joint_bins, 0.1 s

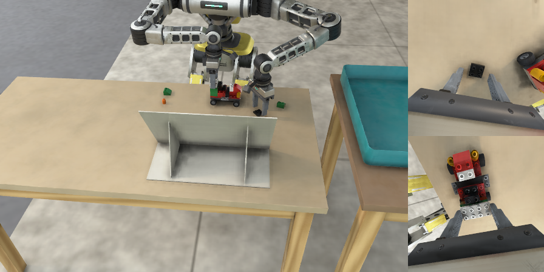R joints 83 7 -89 105 -96 92 3, 322 50 96, 0 -1 -100, 99 10 0, 63. L joints 90 61 -111 116 -99 72 10, 375 256 25, -1 0 -100, -73 -68 1, 56. Torso joints 299. Base. Camera 1622 380 948, -73 -21 -65, -26 97 -3

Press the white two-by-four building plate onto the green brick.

128 127 128 127 128 128 128 121 127 128 127 128 127 127 128 131 128 128 128 128
